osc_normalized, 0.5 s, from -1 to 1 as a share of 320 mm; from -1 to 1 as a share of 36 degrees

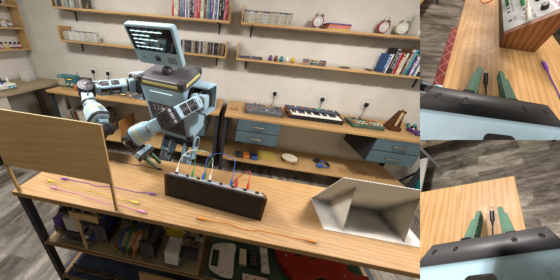R 471 -313 47, 24 -64 -73, -94 -35 0, 34. L 375 140 47, -9 82 -57, 100 9 -4, 34. Base. Camera 1105 755 719, -82 -34 -47, -42 90 8

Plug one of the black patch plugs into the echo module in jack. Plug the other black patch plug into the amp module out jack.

[0.001, -0.002, -0.018, -0.029, -0.031, -0.033, 0.38, -0.003, 0.000, -0.017, 0.047, -0.053, 0.074, 0.38, 0.000, 0.000, 0.000]
